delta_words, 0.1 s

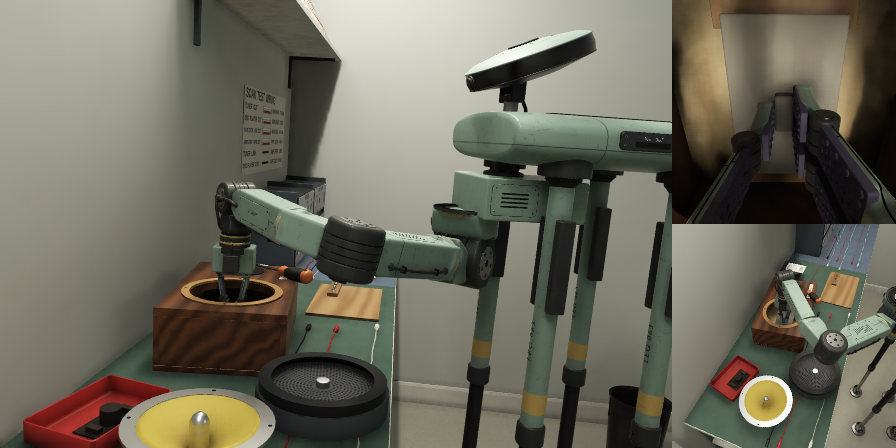R -195 384 1156, -1 100 0, 100 1 1, 13. Base. Camera 462, 1 15 99, 100 -7 0

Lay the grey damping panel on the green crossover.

R open 31 B500500500
